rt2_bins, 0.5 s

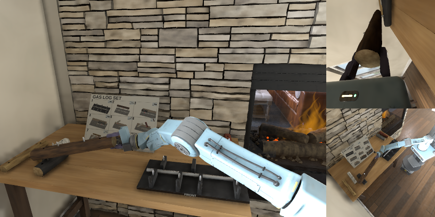R 869 -86 129, 86 48 -19, -17 -10 -98, 47. Base. Camera 189 520 615, 52 -78 -33, -84 -55 -2

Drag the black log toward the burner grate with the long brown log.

0 128 128 119 128 128 128 124 128 128 128
